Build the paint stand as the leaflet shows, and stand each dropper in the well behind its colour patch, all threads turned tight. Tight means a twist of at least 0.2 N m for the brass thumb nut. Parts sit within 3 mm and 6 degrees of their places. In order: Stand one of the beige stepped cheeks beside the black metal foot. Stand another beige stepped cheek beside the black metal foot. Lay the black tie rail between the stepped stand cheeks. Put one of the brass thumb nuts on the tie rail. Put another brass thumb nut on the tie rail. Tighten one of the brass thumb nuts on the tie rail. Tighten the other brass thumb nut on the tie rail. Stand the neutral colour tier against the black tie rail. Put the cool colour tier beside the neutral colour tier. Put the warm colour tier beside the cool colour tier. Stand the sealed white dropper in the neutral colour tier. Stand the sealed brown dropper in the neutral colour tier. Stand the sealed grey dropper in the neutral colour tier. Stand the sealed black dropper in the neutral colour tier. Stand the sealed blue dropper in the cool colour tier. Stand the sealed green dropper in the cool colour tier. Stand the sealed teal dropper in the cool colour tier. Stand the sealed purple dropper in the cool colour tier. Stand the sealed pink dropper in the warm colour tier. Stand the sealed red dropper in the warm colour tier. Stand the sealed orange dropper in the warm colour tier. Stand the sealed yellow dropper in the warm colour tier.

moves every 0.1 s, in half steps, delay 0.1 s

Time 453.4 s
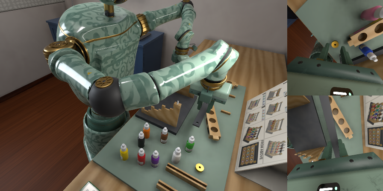C539 R558597359512598517585499447021e485556322 L553621450499600500523500403036e566548520

R452450567
R459466557
R473482540
R484492524
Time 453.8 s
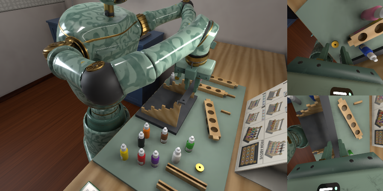C539 R548587373512598517585499447021e483548322 L553621450499600500523500403036e566548520

R492498512
hold
hold
hold
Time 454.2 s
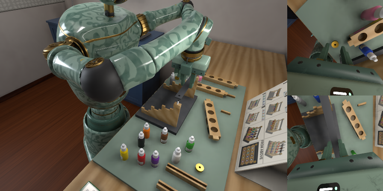C539 R546586376511598518585500447021e483547323 L553621450499600500523500403036e566548520

R500506500 L502506501
R500514500501500503500 L502516501501498498500
R498516499 L499526502
R498514499500500500500 L499530502
R497512501 L500524500
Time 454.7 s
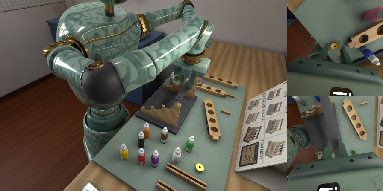C539 R546588376510598518585501447021e484548323 L554624450500600500524501403036e567549519

R499512502 L500514500
R500512500 L498506499
R500514500
R498514499
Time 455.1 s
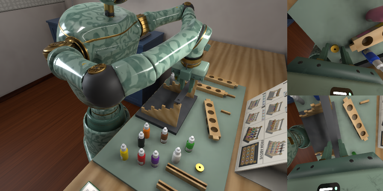C539 R546591376510598518585501447021e484550322 L554628450500600500524500403036e567551518

R497512501 L499498502
hold
hold
hold
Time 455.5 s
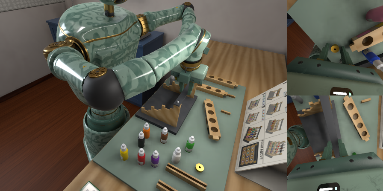C539 R546594376510598518585501447021e484552322 L554628450500600500524500403036e567551519

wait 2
R500498500500500500510 L498500499500500500482
R500498500500500500508
hold
L499498502500500500492
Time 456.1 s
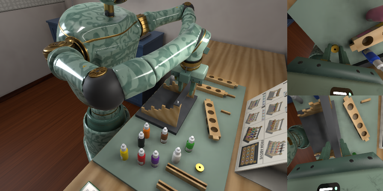C539 R546594376510598518585501447029e484552322 L554628450500600500524500403024e567551518

R499490491500494500500 L501488498
R499474477497484501500 L500470492
R501472450495468503500 L503446478
R503484421493450502500 L506426466
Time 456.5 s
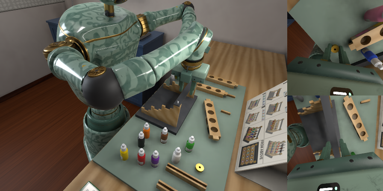C539 R546591374509598518587501451029e483551322 L554625449500600500524500403023e567550518

R507502404491438501507 L510414449
R507516397489436501500 L513412431
R508530400487438500500 L517418417
R507540402487438500500 L520424408
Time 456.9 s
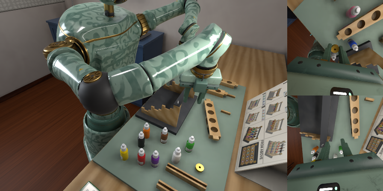C539 R547591355501599515599500490036e482554320 L556608439500600501524501403023e568538510

R507548404488438498500 L520426402
R509548404489440496500 L521428400
R508552406489442495500 L518438407
R508560413491446495500 L517454419
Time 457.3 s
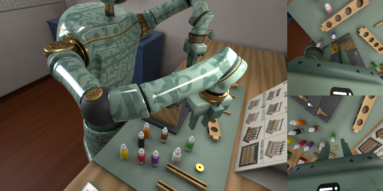C539 R549600335497600507594500534036e481563319 L560593419499600501524501403023e567528491

R509568425491452495500 L513472439
R506570445493464496500 L508488461
R504562466495476496500 L504496480
R502544480495486496500
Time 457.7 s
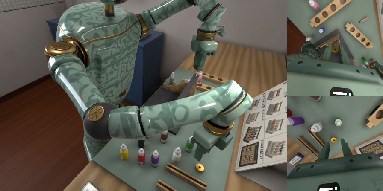C539 R550613319499600502577500563036e480575319 L563586405500600501524501403023e565525478

R501524490497494497500
hold
hold
hold
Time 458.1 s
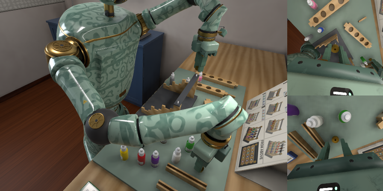C539 R551620316500600500573500568036e480580320 L563586404500600500524500403023e565525477

R499508502 L500510500499500502500
R499516504 L500522500
R501526504 L500522500
R501530503 L499516502
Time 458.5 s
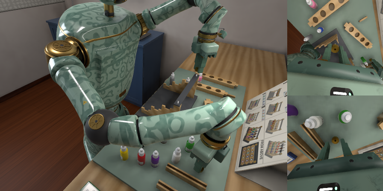C539 R551622316500600500573500568036e480581320 L563588404499600500524500403023e566526477

R500524500 L497510501
R498516499 L497510501
L498508499
L500506500
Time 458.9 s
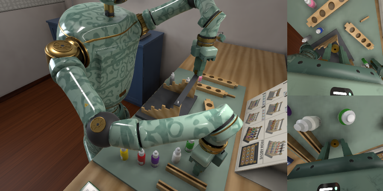C539 R551627317500600500573500568036e479584321 L563592404499600500524500403023e567528477

hold
hold
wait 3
R498500499
hold
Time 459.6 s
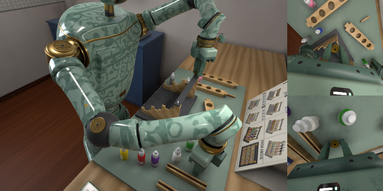C539 R551627317500600500573500568036e479584321 L563592404499600500524500403023e567528477

hold
hold
R499498502502500501482
hold
R500498500500500500500
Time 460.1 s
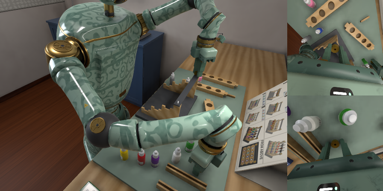C539 R551627316500600500573500568023e479584321 L563592404499600500524500403023e567528477

hold
R497488503500498500492
R496468507500494500500
R494442513500488500500
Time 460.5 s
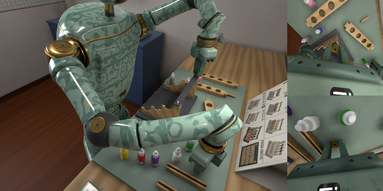C539 R551627317500600501573500569023e479584320 L563592404499600500524500403023e567528477

R493418521500482500500
R487408534500472500500
R481408548500458500500
R476420564499446502500
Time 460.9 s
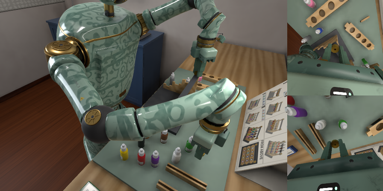C539 R549609322501600500560500580023e479576318 L563592404499600500524500403023e567528477

R473436573499436502500e498452493
R471446579501430503500e495450494
R471450581501430503500e499450497
R470448583502428501500e503446503
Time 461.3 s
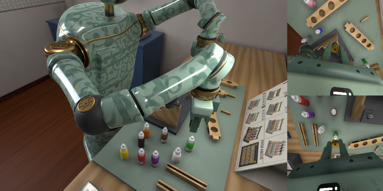C539 R544598335501600499524501597023e478566316 L563592404499600500524500403023e567528477

R469450585502428501500e503446505
R472456577501434503500e504454508
R475468566501442503500e511468512
R483480549501456503500e508478509
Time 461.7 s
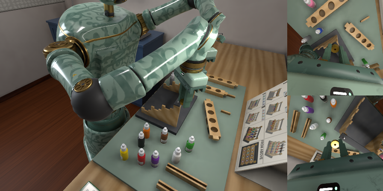C539 R538588352501600499475501597023e478555317 L563592404499600500524500403023e567528477

R487492534502472501500e505484506
R492500519500486500500
hold
hold
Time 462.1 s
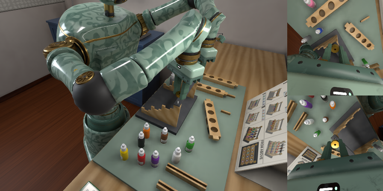C539 R536585359500600500453500588023e479552319 L563592404499600500524500403023e567528477

hold
R499510502502500501500
R499520502
R499520502502500501500
R500514500
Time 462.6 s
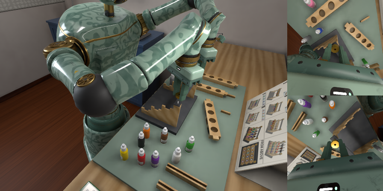C539 R536588359500600501453499588023e480554318 L563592404499600500524500403023e567528477

R500510500
R500510500
R499508502
R497506501
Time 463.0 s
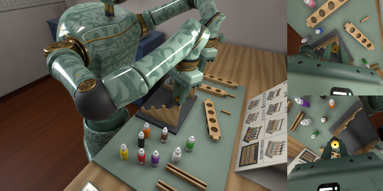C539 R536590359500600501453499588023e480556318 L563592404499600500524500403023e567528477

hold
hold
hold
R499498502500548500500 L499500502500548500500
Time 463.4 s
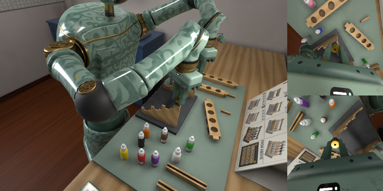C539 R536591359500600501453499588023e480557318 L563592404499600500524500403023e567528477

R499498502500596500500 L499500502500596500500
R499498502502616501500 L499500502502616501500
R499498502502618501500 L499500502502618501500
R497498501500620500500 L499500502503618499500
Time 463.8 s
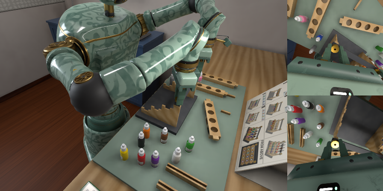C539 R536592359500600501506499600023e478551318 L563592404499600500470500405023e570534477

R497498501500620500500 L501500503503618499500
R499498502500618500500 L501500503503616499500
R500498500500620500500 L499500502503618499500
R500498500500620500500 L500500500501618498500e511548493
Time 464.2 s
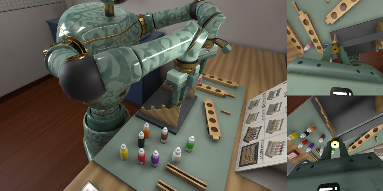C539 R536592359501600501580499560023e476541319 L563592404499600501408500460023e572542476

R498500499500620500500 L500500500501618498500
R497500501500618500500 L500500500503618499500
R497500501500618500500 L500500500503618499500e505546485
R497500501500618500500 L500500500503616499500
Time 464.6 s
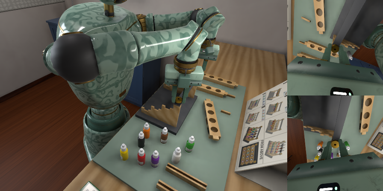C539 R536591359501600500598499478023e474532322 L563592404500600501410500544023e574552475

R497500501499618502500 L501500503501616498500e502530494
R497500501499618502500 L499500502501618498500e501512498
R497500501500620500500e497466522 L499500502501620498500e501504498
R498500499500618500500e499486510 L498500499503618499500e500502500
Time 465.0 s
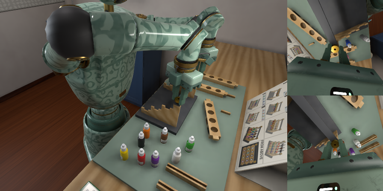C539 R536591359500600499547499412023e473523327 L563592404501600500474501596023e575558473

R498500499500620500500e501496504 L500500500503618499500e500502500
R497500501499620502500e502502501 L499500502503618499500e500502500
R497500501499618502500e502502501 L499500502503616499500e500502500
R497500501499618502500e503504499 L499500502503618499500e500500500
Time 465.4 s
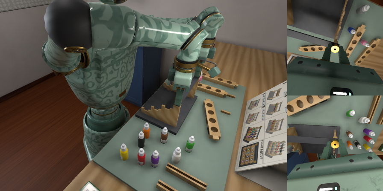C539 R536591359500600499463499407023e473521328 L563592404500600498555501583023e575559473

R497500501498620499500e501502498 L499500502503620499500e500500500
R497500501497622501500e502500501 L499500502503620499500e500498500
R497500501499612502500e501494504 L499500502501608498500e500496500
R497500501500572500500 L499500502501570498500
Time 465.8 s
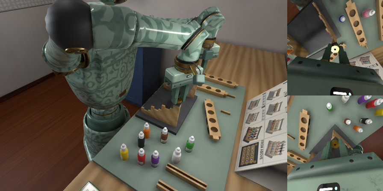C539 R536591359499600500409499458023e473521328 L563592404499600498597501523023e575560474

R497500501500528500500 L499500502501528498500
hold
hold
R497500501500448500510 L500500500501450498510
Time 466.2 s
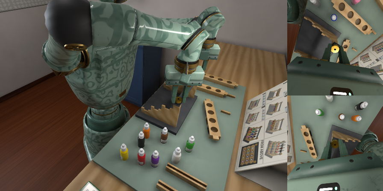C539 R536592359499600500400499500023e473520329 L563593404499600498598501481023e575560474

R497498501500400500509 L500500500500400500509
R497498501499376502500 L500498500500378500500
R500498500499374502500 L497496501498378499500
R500500500500378500500 L497498501498378499500
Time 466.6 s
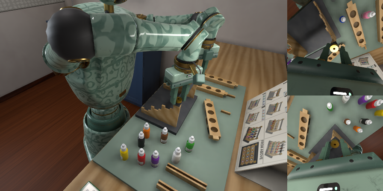C539 R536591359499600499416499446032e473526325 L563593404500600499593501537032e575553475

R500500500502378501500 L497498501497378501500
R500500500500376500500 L500498500499376502500
R500498500500378500500 L499498502500378500500
R499498502500378500500 L497498501500378500500
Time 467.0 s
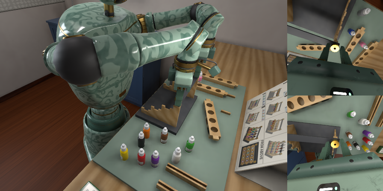C539 R536591359500600499479499402032e475536321 L563593404501600499540501592032e573543477

R499498502500378500500 L497498501498378499500
R500500500500378500500 L497498501498378499500
R500500500500378500500e511552493 L497498501499378502500
R500500500500378500500 L497498501499378502500
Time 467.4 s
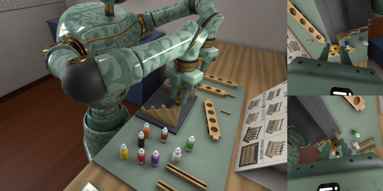C539 R536591359501600499563499422032e476545318 L563593404502600500453500589032e569533477

R499500502498378499500 L498498499500378500500
R499500502498378499500 L498498499500378500500
R499498502500376500500e515546505 L497498501498376499500
R500498500500378500500e510534503 L499498502498378499500e484476497
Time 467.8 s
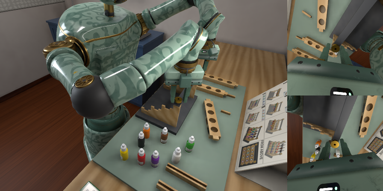C539 R536591359501600500599499511032e479555318 L563593404500600502400500508032e565524475

R499500502500378500500e504512501 L499498502500378500500e494492500
R497500501498378499500e500496500 L500498500499378502500e502502501
R497500501498376499500e500498500 L498500499497376501500e501502503
R498498499500378500500e500498500 L497500501498378499500e503504503
